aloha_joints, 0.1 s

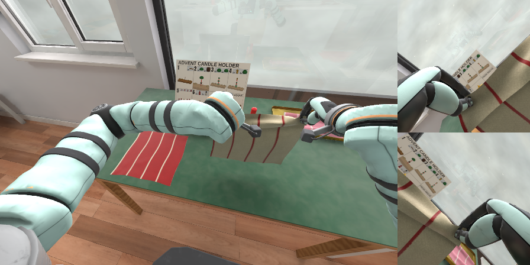R joints 49 40 -16 128 60 -115 79, 536 -171 297, 42 4 -91, 90 8 42, 0, tips 13 37 102, 14 48 105, 3 47 104. L joints 81 38 -56 122 75 -138 135, 516 50 296, 42 3 -91, -90 -8 -42, 0, tips 12 -36 103, 16 -48 105, 4 -46 104. Torso joints 223. Base. Head 15 38. Camera 152 26 588, 66 20 -72, 26 -97 -4
[1.409, 0.661, -0.970, 2.132, 1.309, -2.412, 2.349, 0.00, 0.012, -0.036, 0.103, 0.016, -0.048, 0.105, 0.004, -0.046, 0.104, 0.849, 0.690, -0.274, 2.239, 1.050, -2.007, 1.383, 0.00, 0.013, 0.037, 0.102, 0.014, 0.048, 0.105, 0.003, 0.047, 0.104, 0.223, 0.000, 0.000, 0.000, 0.263, 0.662]

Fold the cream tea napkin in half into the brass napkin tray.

[1.410, 0.661, -0.971, 2.133, 1.311, -2.416, 2.353, 0.00, 0.016, -0.057, 0.092, 0.016, -0.031, 0.098, 0.004, -0.040, 0.101, 0.848, 0.691, -0.273, 2.241, 1.051, -2.008, 1.383, 0.00, 0.015, 0.057, 0.092, 0.016, 0.032, 0.098, 0.004, 0.042, 0.101, 0.223, 0.028, -0.037, -0.008, 0.265, 0.662]
